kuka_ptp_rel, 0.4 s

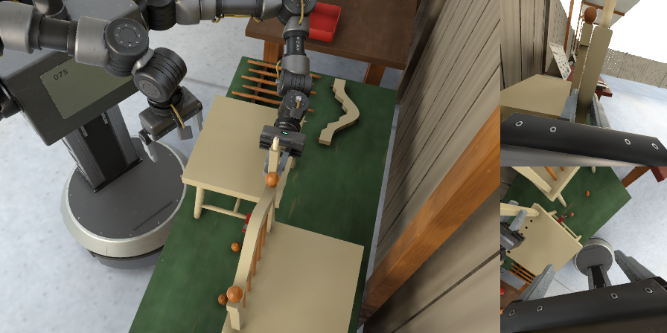R joints 155 -11 -134 90 -25 63 -157, 456 30 534, 0 0 -100, 0 -100 0, 110. L joints 80 61 -106 109 20 12 -102, 595 196 384, 52 -85 1, -85 -52 0, 21. Torso joints 556. Base. Camera 981 -229 1375, -38 34 -86, 66 75 1

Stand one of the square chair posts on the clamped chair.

L: PTP_REL {A1 -1.32, A2 -0.38, A3 -0.12, A4 -0.76, A5 0.88, A6 0.52, A7 -0.78}
L: GRIP(0.2)
